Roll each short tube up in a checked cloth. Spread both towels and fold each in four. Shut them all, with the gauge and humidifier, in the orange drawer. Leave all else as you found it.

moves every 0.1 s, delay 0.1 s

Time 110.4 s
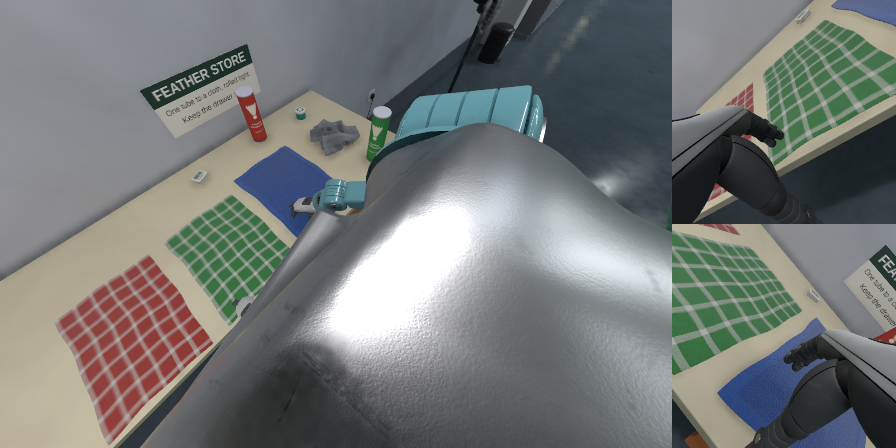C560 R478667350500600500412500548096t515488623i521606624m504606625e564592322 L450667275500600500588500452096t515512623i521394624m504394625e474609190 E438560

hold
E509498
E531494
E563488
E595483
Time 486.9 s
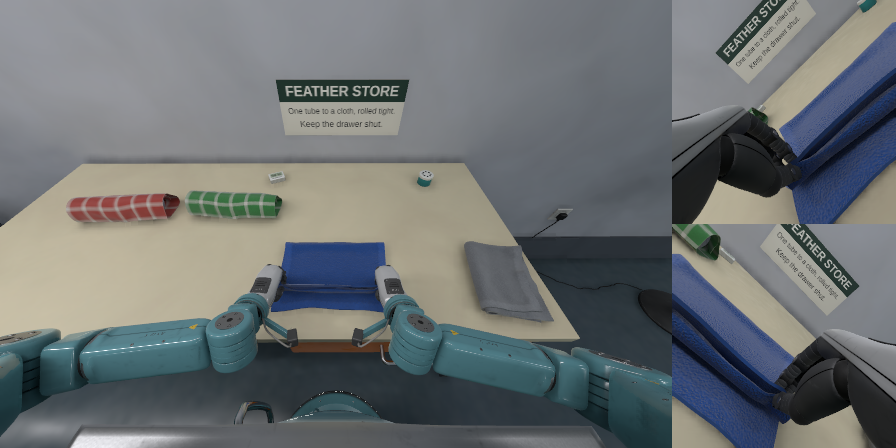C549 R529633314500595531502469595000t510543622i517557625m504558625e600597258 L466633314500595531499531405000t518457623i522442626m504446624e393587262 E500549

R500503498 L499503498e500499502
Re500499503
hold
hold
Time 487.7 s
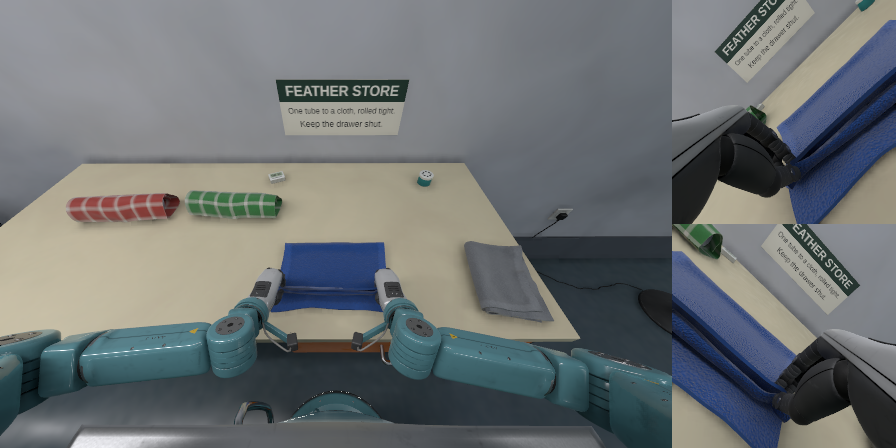C549 R529634313500595531502469595000t511542622i518557625m504558625e601597258 L466634313501595531498531405000t517457623i518441626m504447624e393587262 E500549

R500500498t504491502i502503500m500502500 L500499498t498507501i502501499
Rt504489502i502506501m500505500 L500499498499499500500t497511501i501496499m500491501
R500500498499500500500t503492502i502505501m500504501 L500500498t498507501i501498500m500495501
R500499498498500500500t501493500i501506500m500505500 L500500498499500500500t499509500i501493500m500493500
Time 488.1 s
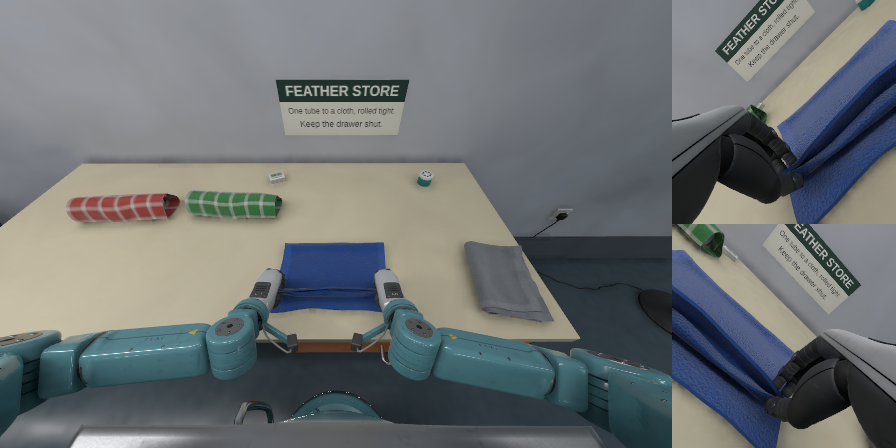C549 R529634312501595530501470595013t515533624i521561625m504561625e600597258 L466634312500595530499530405012t515467624i521440625m504439625e393587262 E500549

R500499497498500500500t500498500i500502500m500502500 L500499498498500500500t500503500i500497500m500498500
R500499497497500500500t499495500i500505500m500506500 L500499497497500500500t500505500i500494500m500494500
R500500497496499500500t499498500i500502500m500503500 L501499497496500500500t500501500i500498500m500498500
R499499497495499501500t500494500i500506500m500506500 L500500497495500500500t500506500i500494500m500494500
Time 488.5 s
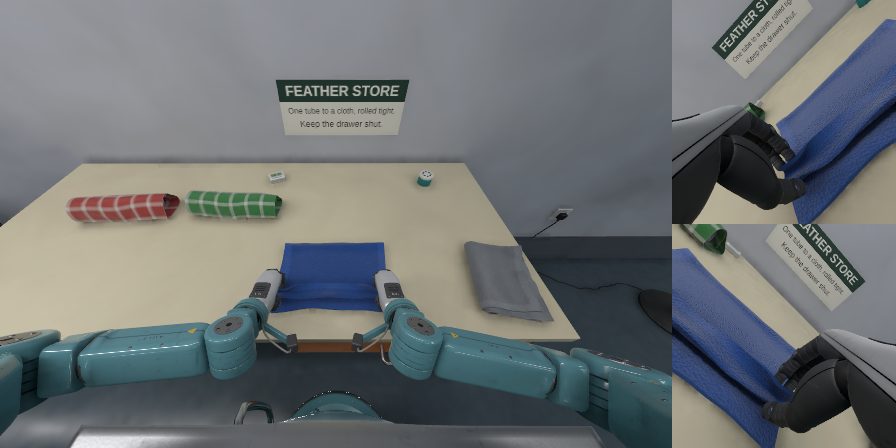C549 R529634311501596526501474596024t515527625i521566626m504566625e600597258 L466633311500596527499527404024t515473625i521434625m504434625e393587262 E500549

R499499497495500501500t500499500i500502500m500501500 L500500497494500500500t500502500i500498500m500498500
R500500496494500500500t500494500i500506500m500506500 L500499496494500500500t501506500i500494500m500494500
R500500495493500500500t500498500i500502500m500502500 L500499496494500500500t501502500i500498500m500498500
R500501495493500500500t500495500i500505500m500505500 L500501495493500500500t500505500i500495500m500495500
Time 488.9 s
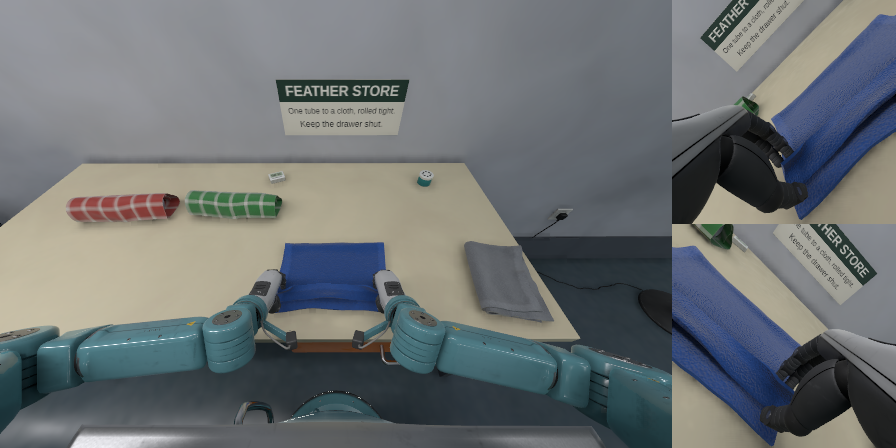C549 R529634309500598519501481598033t515523625i521571626m504571625e600596259 L466633309500598519499519402033t515477624i521429625m504429625e393586263 E500549

R500501494493500500500t500498500i500501500m500501500 L500502494493500500500t500502500i500498500m500498500
R500501493493500500500t500496500i500504500m500504500 L500501493493500500500t500504500i500496500m500496500
R500501492493500500500t500497500 L500501492493500500500
R500501492495500500500 L500501491494500500500
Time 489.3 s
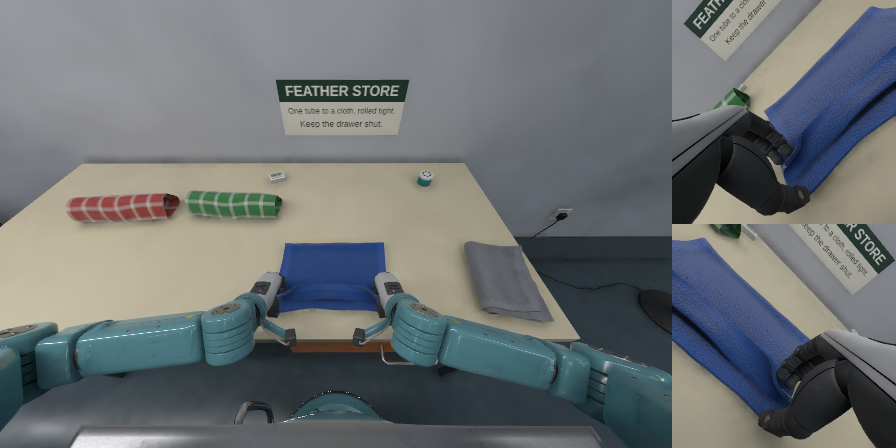C549 R529634306500600508501492600040t515519625i521575626m504575625e600596260 L466634306500600509499509400041t515481624i522425625m504425625e393585264 E500549

R500501492496500500500 L499501491496500500500
R500501491496500500500 L500501491497500500500
R500501490497500500500 L500501490497500501500
R500501489498500500500 L500500490497500500500
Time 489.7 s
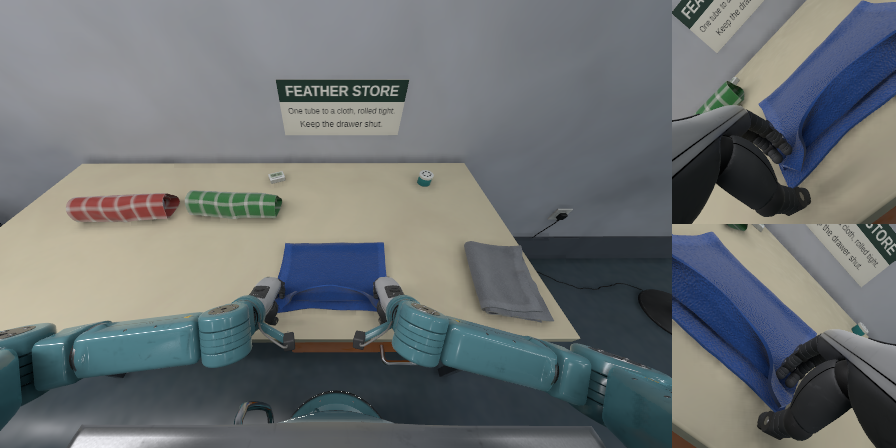C549 R529634302500600502501498600043t515518625i521576626m504576625e600597259 L466634302500600503499503400043t515482624i522424625m504424625e393585263 E500549

R500500489498500500500e500500499 L500500489498500500500e498498500
R500500488e500500499 L499500488
R500500487e500501496 L499500487i499500500
R500500487 L500500488499500500500
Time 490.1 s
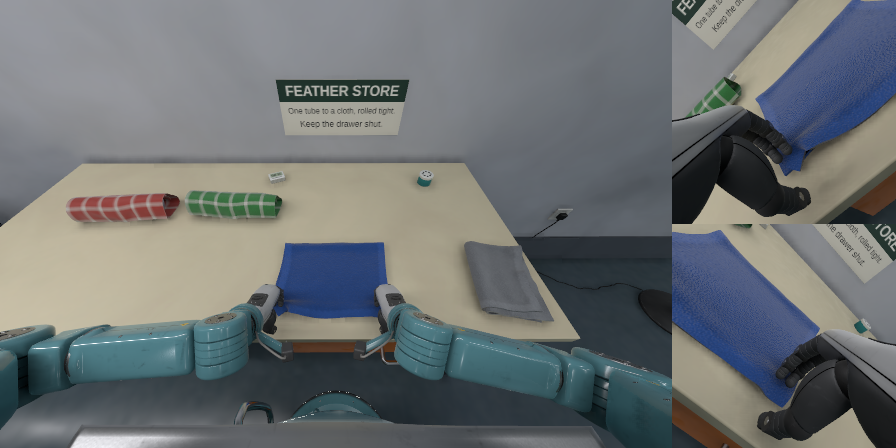C549 R529634297500600500501500600043t515518625i521576626m504576625e600597258 L466634297500600500499500400043t515482624i522424625m504424625e393585263 E500549

R500499490t500498500i500502500m500502500 L500500490t500502500i500498500m500498500
R500498494498500500500 L500498493498500500500
R500496497497500500500 L500495497497500500500t500503500m500498500
R499491499497500500500t500497500i500503500m500503500 L500491499497500500500t500503500i500497500m500497500
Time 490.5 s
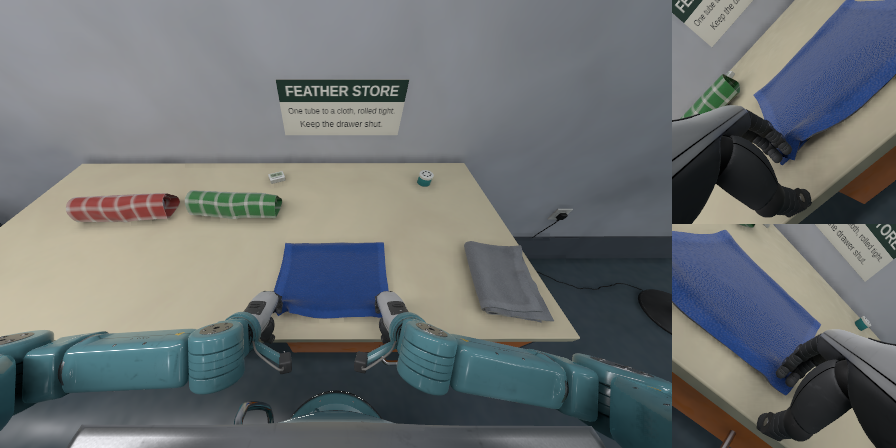C549 R529634293500600498501502600046t515516625i521578626m504578625e600598256 L466634293500600498499498400046t515484624i521422625m504422625e392586262 E500549

R500487500497500500500 L500488500497500500500
R500491500 L500491500
R500497500
R500500500499500500500
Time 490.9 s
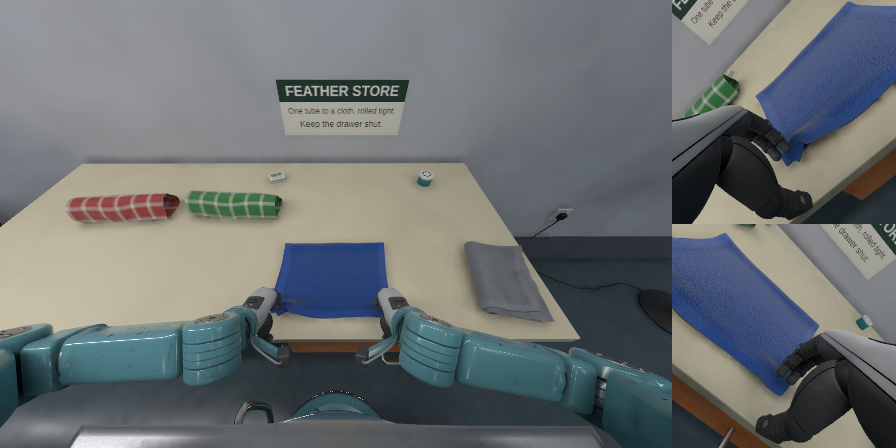C549 R529630293500600495501505600051t515514625i521580626m504580625e599598258 L466630293500600495499495400051t515486624i521420625m504419625e392585263 E500549

R500500500
hold
B501501500
B508505501
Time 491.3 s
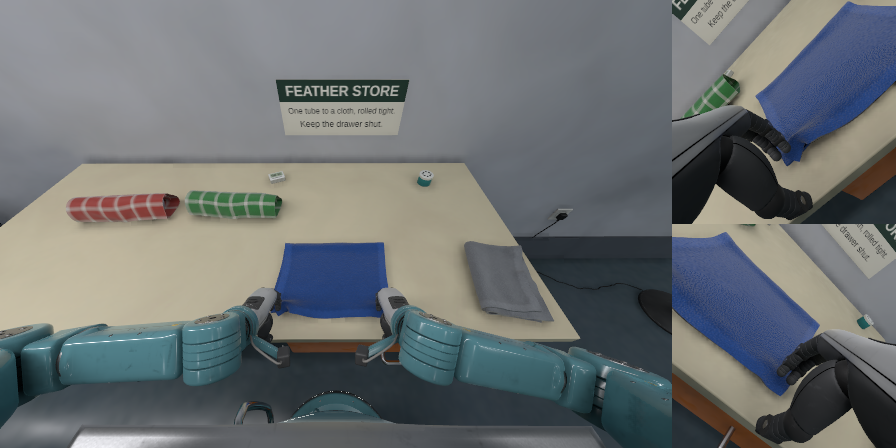C549 R529630293500600494501506600052t515514625i521580626m504581625e599598258 L466630293500600495499495400051t515486624i521420625m504419625e392585263 E500549

B517513502
B522517502
B519514502
hold
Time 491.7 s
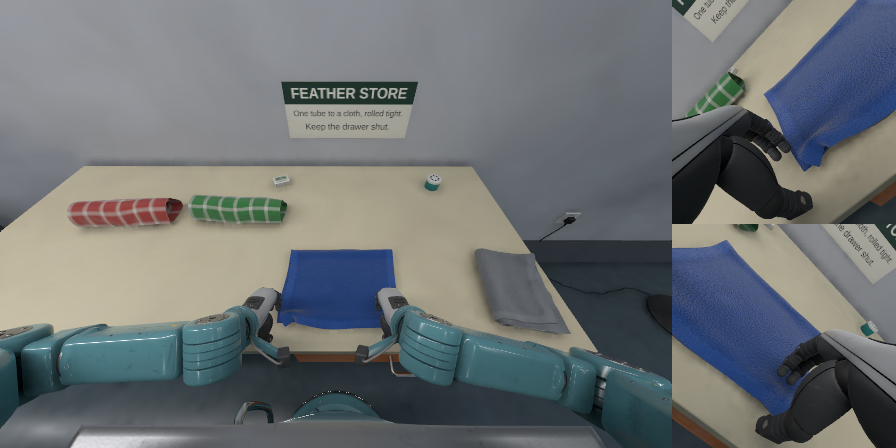C549 R529630293500600494501506600052t515514625i521580626m504581625e601597256 L466630293500600495499495400051t515486624i521420625m504419625e394585261 E500549

hold
hold
hold
hold
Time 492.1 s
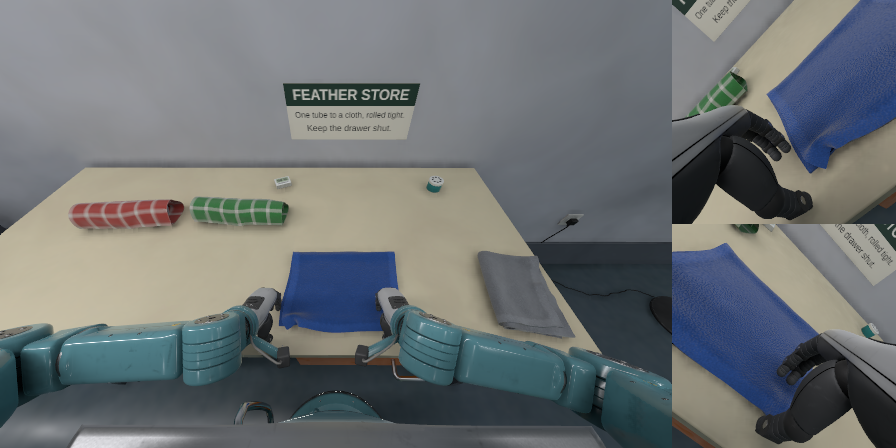C549 R529630293500600494501506600052t515514625i521580626m504581625e599598259 L466630293500600495499495400051t515486624i521420625m504419625e392585263 E500549

hold
hold
hold
R499498506500497500500t501499500 L500499501500504500500t500501500
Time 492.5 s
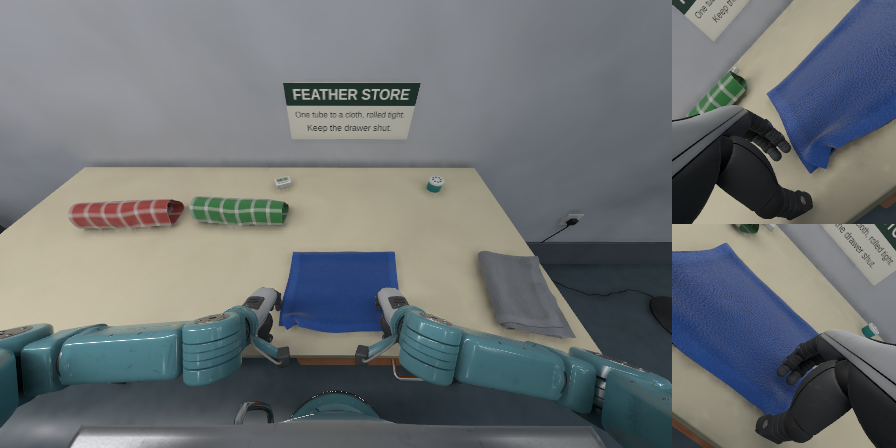C549 R529630293500600494501506600052t515514625i521580626m504581625e599598258 L466630293500600495499495400051t515486624i521420625m504419625e392585263 E500549

R498496512500493500500m500501500 L501498502501508500500
R497493519500489500500 L502496504501513500500t500501500
R495492522500486500500t500498500i500501500 L503495505501516499500t500502500i500499500m500499500
R493492524500485500500 L503495505501517499500t500501500
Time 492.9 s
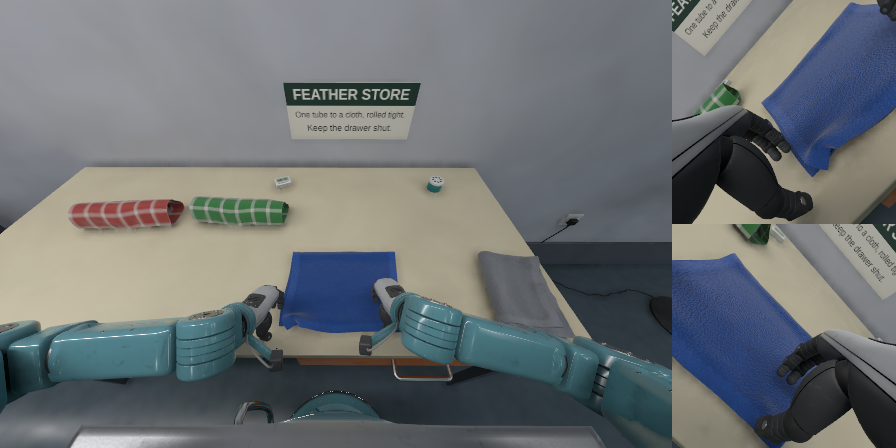C549 R528628299501600494489506599053t515513625i521581626m504581625e600595261 L466629294499600496485496401052t515487624i521420625m504419625e390583263 E500549

R492493524501485500500i500502500m500501500 L503496505502517499500t500501500i500498500m500499500
R491494522501485501500 L503497505502517499500i500499500
R490494521500485501500t500499500m500501500 L502498504501517500500t500501500i500499500m500499500
R489495520500485500500 L502498504501517500500
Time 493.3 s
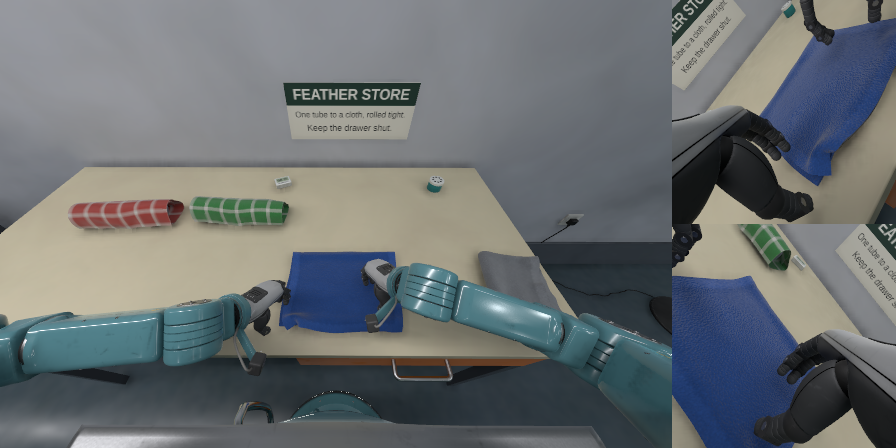C549 R524625308502600495467505594055t515512625i522582626m504582625e601591268 L468627296500600499461499408054t515488624i521418625m504418625e386577263 E500549

R488497519500485500500t500499500m500501500 L502498504501517499500t500502500i500499500m500499500
R487499518500484500500 L502499504501517499500
R486500517500484501500t500499500i500501500m500501500e496490515 L503500504501517499500i500499500m500499500e494485503
R484500515500484501500 L503500504501517499500
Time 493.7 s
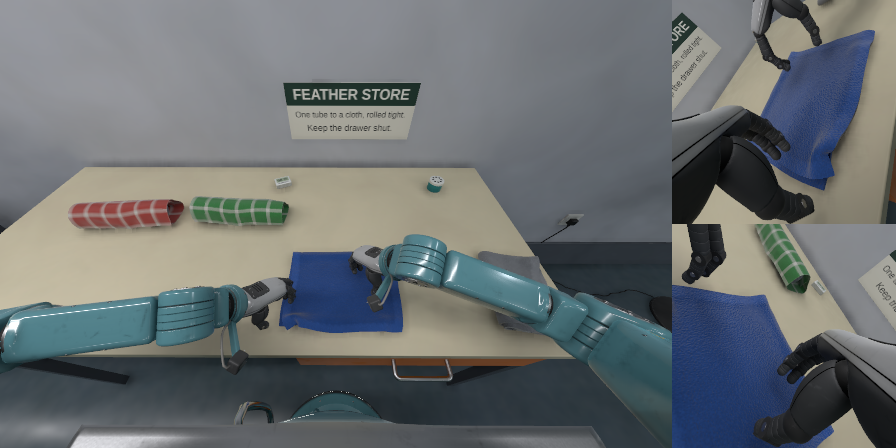C549 R519624316503600495446506584057t515511625i522582626m504583625e600587274 L469627298500600500439500421057t515490624i521417625m504417625e382571263 E500549

R483500515501483500500t500499500m500501500 L503500503500517499500i500499500m500499500
R481500515501483500500 L502501503500517499500
R479501515500483500500t500499500i500501500 L502501504500517498500
R477501515500484500500 L502500504500517498500
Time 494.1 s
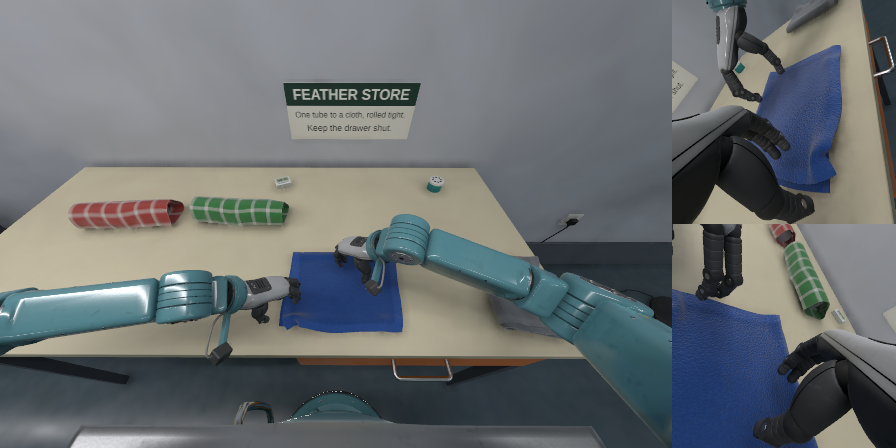C549 R511624323504600497427505568058t515510625i522583626m504584625e595583281 L470627299501600501421502439058t515490624i521416625m504417625e381566265 E500549

R475501514500484501500m500501500 L503500503501517499500t500501500i500499500m500499500
R474502513500483501500 L503501503501518499500
R473502513500483500500t500499500 L503501503500518499500
R471502513500483500500 L502502503500517499500
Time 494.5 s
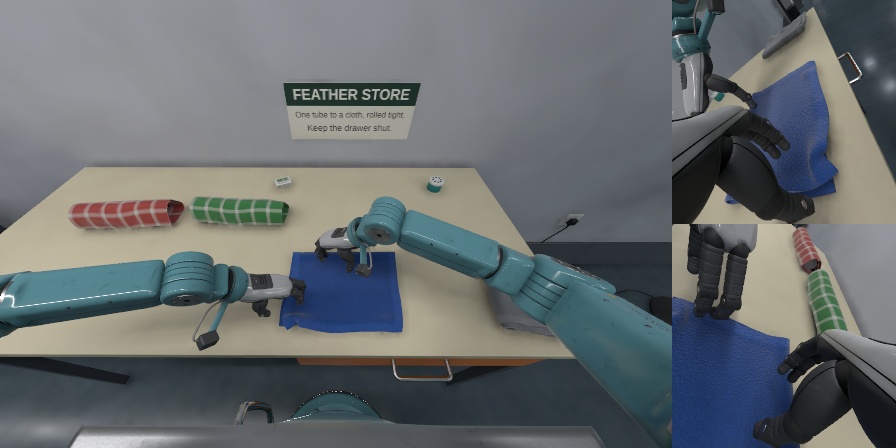C549 R500625329504600497412505548059t515510625i522584626m504584625e586581288 L471627301504600501408504461059t515490625i521416625m504416625e381562269 E500549

R469503511500483500500i499501500m500501500 L502502502500517499500t500501500i500499500m500499500
R468505510501483500500 L503502502501517499500
R467505510501483500500t500499500i500501500 L503502503501517499500
R469504509500485501500 L502503503500516499500e507495512
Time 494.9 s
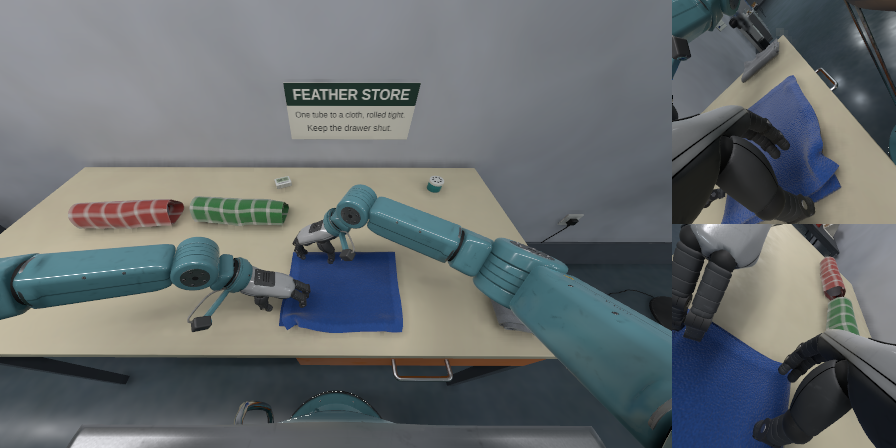C549 R487627334505600499403506525061t515509625i521585626m504585625e572578294 L472628302505600501401505485061t515491625i521415625m504415625e383559273 E500549

R473505507500487501500 L502503502500514499500
R480504505501490500500 L502502501501510499500
R485503503501493500500 L502501500500507499500
R492501501 L501501500500504500500
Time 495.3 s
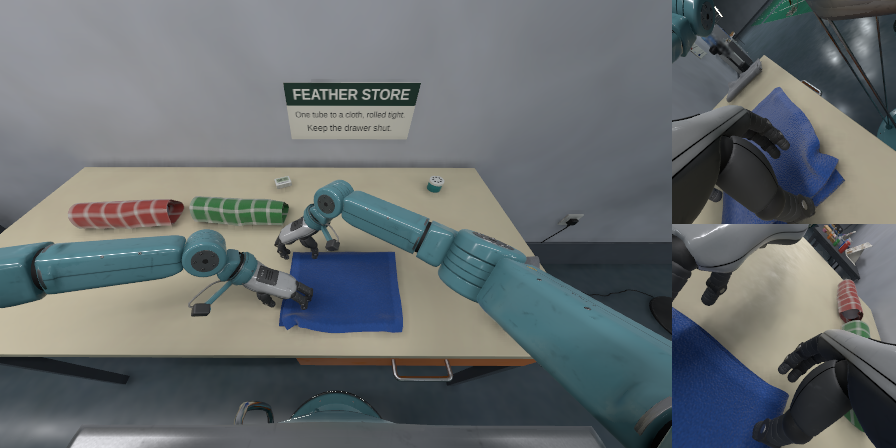C549 R477629336505600500400505507062t515508625i521585626m504585625e557575296 L473629303507600500400507503061t515491625i521415625m504415625e386558277 E500549

hold
L500500500
hold
R500501500
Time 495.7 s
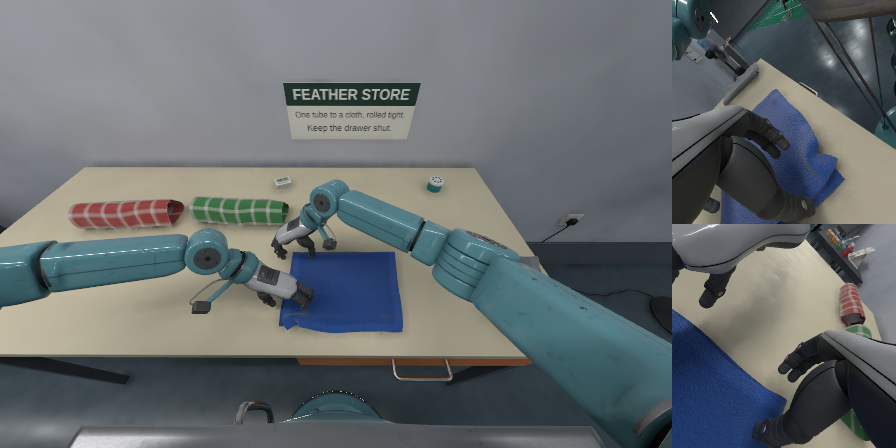C549 R475629337505600500400505506062t515508625i521585626m504585625e554575296 L473629303507600500400507506061t515491625i521415625m504415625e386559278 E500549

R501503500 L499503500
R501506500 L499506500
R502509500 L499508500
R502510499 L498509501
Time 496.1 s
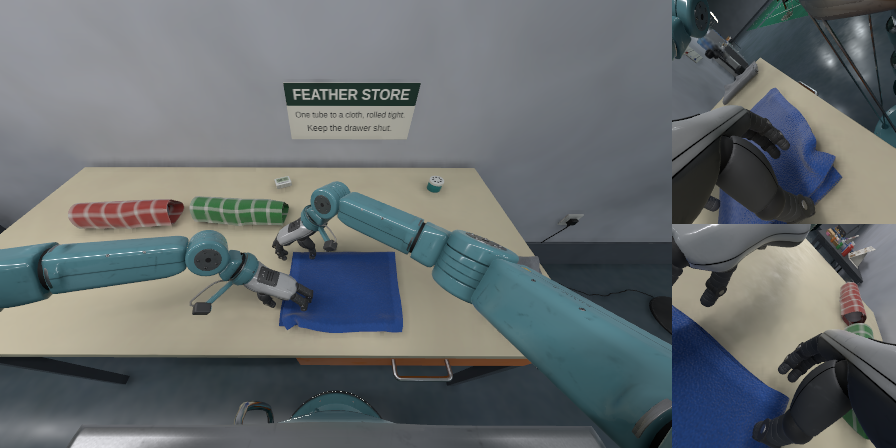C549 R476630337505600500400505506062t515508625i521585626m504585625e554575296 L473631303507600500400507506061t515491625i521415625m504415625e386559278 E500549

R502510500 L498509501
R501509500 L500508500
R500507500 L500506500
R500506500 L500505500
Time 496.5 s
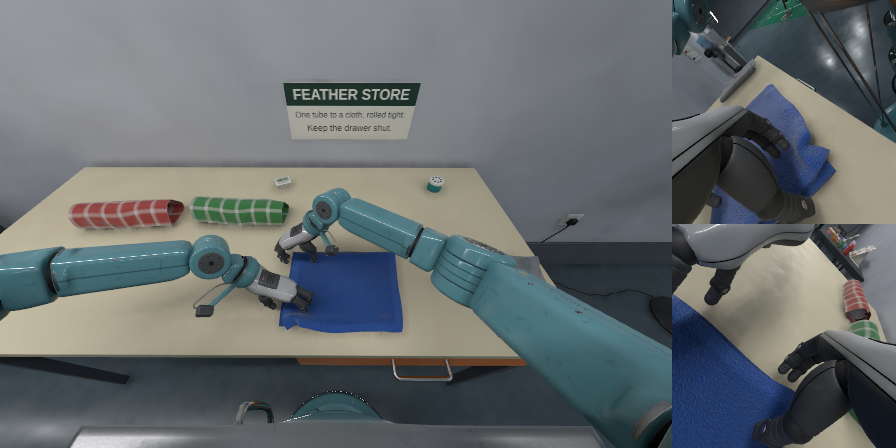C549 R476634336505600500400505506062t515508625i521585626m504585625e554577295 L473634303507600500400507506061t515491625i521415625m504415625e387561277 E500549

R500505500 L500505500
R499504500 L500504500
L500502500
R500501500 L500501500
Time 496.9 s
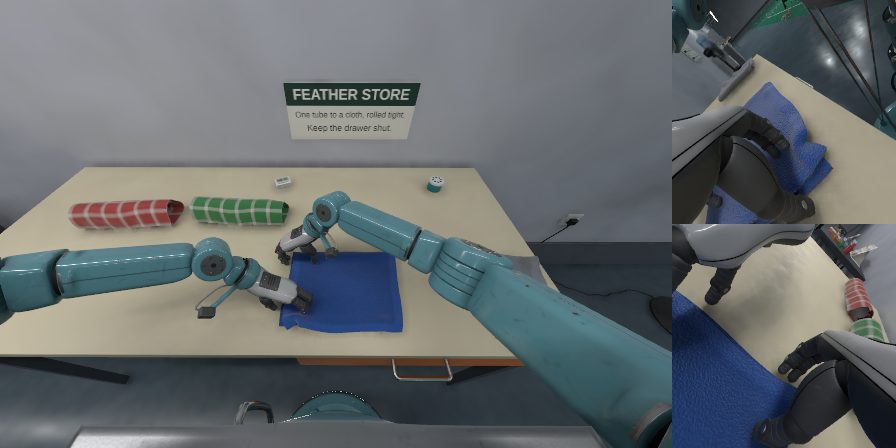C549 R476636337505600500400505506062t515508625i521585626m504585625e553578294 L473636303507600500400507506061t515491625i521415625m504415625e387562277 E500549

hold
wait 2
R500501500 L500501500
R500502500
R500503500 L500502500
